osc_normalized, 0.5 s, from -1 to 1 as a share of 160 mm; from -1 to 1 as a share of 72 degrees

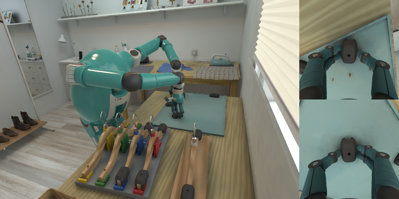R 480 109 26, -4 4 -100, -80 60 6, 35, tips 0 -27 145, 12 25 147, -12 25 147. L 335 381 25, 0 -3 -100, 28 96 -3, 35, tips 0 26 145, 12 -26 147, -12 -26 147. Base. Camera 917 -783 563, -53 75 -40, 83 56 -7

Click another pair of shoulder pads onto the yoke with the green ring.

[0.001, -0.002, 0.006, 0.000, 0.000, 0.000, 0.72, 0.000, 0.161, -0.101, 0.000, -0.130, -0.066, 0.000, -0.136, -0.062, 0.000, 0.000, 0.000, 0.000, 0.000, 0.000, 0.72, 0.000, -0.149, -0.098, 0.000, 0.128, -0.063, 0.000, 0.128, -0.063, 0.000, 0.000, 0.000]
